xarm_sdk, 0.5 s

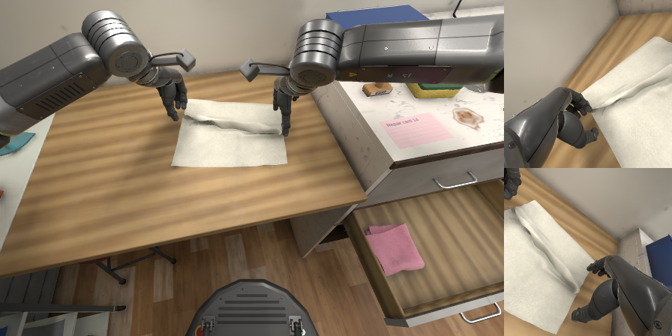R 550 -74 875, -10 -1 -99, 99 10 -10, 87, tips 15 -3 124, 21 98 127, 4 100 125, -12 101 122, -28 100 104. L 576 189 875, -11 1 -99, -99 10 11, 34, tips 15 -22 124, 21 -71 125, 4 -72 125, -12 -70 122, -28 -72 109. Base. Head 0 48. Camera 146 1 1261, 55 0 -84, 0 -100 0
right.set_servo_cartesian([549.6, -73.6, 874.6, -174.1, 0.1, 95.9])
right.set_gripper_position(769)
right.move_thumb(15.3, -2.9, 124.5)
right.move_index(20.8, 97.7, 126.7)
right.move_middle(4.0, 100.2, 125.2)
right.move_ring(-12.2, 100.7, 121.9)
right.move_little(-28.1, 100.2, 104.4)
left.set_servo_cartesian([575.9, 189.1, 874.6, 173.9, -0.2, -95.9])
left.set_gripper_position(298)
left.move_thumb(15.2, -22.5, 123.9)
left.move_index(20.8, -70.5, 125.4)
left.move_middle(4.1, -71.6, 125.3)
left.move_ring(-12.3, -70.4, 121.6)
left.move_little(-27.6, -72.4, 109.2)
base.move(0.0, 0.0, 0.0)
head.move(0.0, 48.0)

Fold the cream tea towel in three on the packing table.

right.set_servo_cartesian([530.1, -71.3, 873.9, -175.4, 0.3, 95.9])
right.set_gripper_position(385)
right.move_thumb(15.3, 21.9, 124.5)
right.move_index(20.8, 79.4, 125.6)
right.move_middle(4.0, 76.5, 125.2)
right.move_ring(-12.2, 79.0, 121.9)
right.move_little(-28.0, 83.8, 109.1)
left.set_servo_cartesian([551.5, 187.0, 874.2, 175.0, -0.1, -95.2])
left.set_gripper_position(266)
left.move_thumb(15.3, -23.8, 124.4)
left.move_index(20.8, -69.6, 125.4)
left.move_middle(4.1, -68.8, 125.3)
left.move_ring(-12.3, -69.5, 121.6)
left.move_little(-27.6, -71.5, 109.1)
base.move(-0.1, -0.1, 0.0)
